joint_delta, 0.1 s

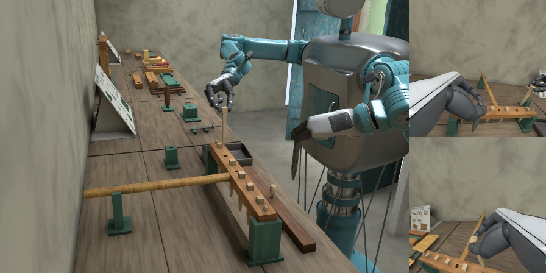R joints 104 23 -95 106 40 -39 131, 534 110 280, 0 83 -55, 100 0 1, 4, tips 15 33 124, 16 58 125, 7 45 63. L joints 8 54 40 113 96 -80 39, 436 387 288, 15 -80 -58, -98 -18 0, 3, tips 15 -33 124, 16 -59 126, 7 -44 64. Torso joints 271. Base. Camera 844 1089 594, -23 -90 -37, -97 25 0

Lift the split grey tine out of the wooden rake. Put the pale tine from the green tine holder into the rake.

R478484495501456490529496t501511497i502490497m500500500 L461469567436511454408497t501489497i502511496m500500500 B500500500
